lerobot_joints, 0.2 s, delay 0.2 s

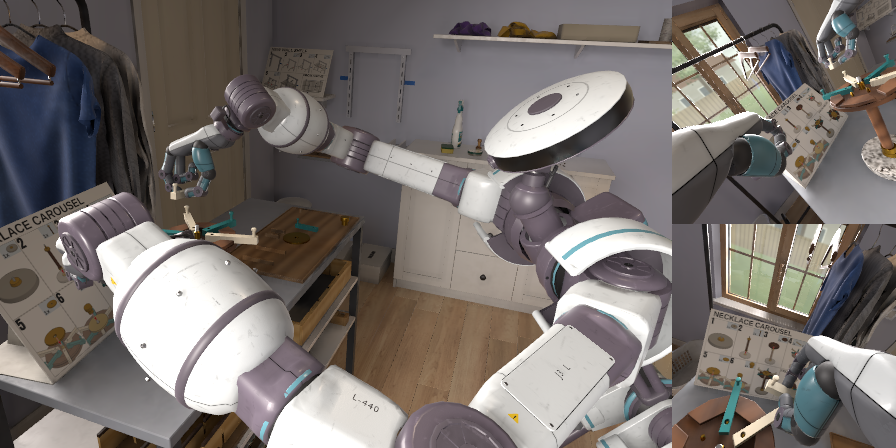R joints 133 39 -71 97 61 -92 81, 863 -128 1119, 14 22 -97, 91 -41 4, 1, tips 24 43 133, 27 72 135, 9 56 79. L joints 124 50 -70 85 98 -53 -13, 912 201 1064, 24 -23 -94, -66 67 -33, 0, tips 45 -96 117, 40 -136 150, 7 -49 81. Torso joints 289. Base. Camera 538 864 1469, 0 -93 -37, -100 -1 4
{"right_j1.pos": 132.5, "right_j2.pos": 39.0, "right_j3.pos": -71.3, "right_j4.pos": 96.9, "right_j5.pos": 61.1, "right_j6.pos": -91.9, "right_j7.pos": 81.1, "right_grip.pos": 1, "right_thumb_x.pos": 24.0, "right_thumb_y.pos": 43.0, "right_thumb_z.pos": 133.0, "right_index_x.pos": 27.2, "right_index_y.pos": 72.0, "right_index_z.pos": 135.3, "right_middle_x.pos": 8.7, "right_middle_y.pos": 56.1, "right_middle_z.pos": 78.8, "left_j1.pos": 124.0, "left_j2.pos": 49.7, "left_j3.pos": -70.1, "left_j4.pos": 85.0, "left_j5.pos": 98.2, "left_j6.pos": -52.9, "left_j7.pos": -12.9, "left_grip.pos": 0, "left_thumb_x.pos": 44.7, "left_thumb_y.pos": -96.2, "left_thumb_z.pos": 117.1, "left_index_x.pos": 40.3, "left_index_y.pos": -136.2, "left_index_z.pos": 149.6, "left_middle_x.pos": 7.4, "left_middle_y.pos": -49.5, "left_middle_z.pos": 80.7, "t1.pos": 288.8, "forward.pos": 0.0, "left.pos": 0.0, "turn_left.pos": 0.0}

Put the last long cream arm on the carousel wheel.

{"right_j1.pos": 134.2, "right_j2.pos": 26.7, "right_j3.pos": -73.7, "right_j4.pos": 93.4, "right_j5.pos": 56.7, "right_j6.pos": -100.1, "right_j7.pos": 96.0, "right_grip.pos": 0, "right_thumb_x.pos": 27.7, "right_thumb_y.pos": 55.0, "right_thumb_z.pos": 127.0, "right_index_x.pos": 29.9, "right_index_y.pos": 59.0, "right_index_z.pos": 127.3, "right_middle_x.pos": 8.8, "right_middle_y.pos": 56.2, "right_middle_z.pos": 78.8, "left_j1.pos": 124.0, "left_j2.pos": 49.8, "left_j3.pos": -70.1, "left_j4.pos": 85.1, "left_j5.pos": 98.2, "left_j6.pos": -52.8, "left_j7.pos": -12.9, "left_grip.pos": 0, "left_thumb_x.pos": 44.6, "left_thumb_y.pos": -95.9, "left_thumb_z.pos": 116.9, "left_index_x.pos": 40.2, "left_index_y.pos": -136.4, "left_index_z.pos": 149.5, "left_middle_x.pos": 7.4, "left_middle_y.pos": -49.5, "left_middle_z.pos": 80.6, "t1.pos": 288.8, "forward.pos": 0.0, "left.pos": 0.0, "turn_left.pos": 0.0}
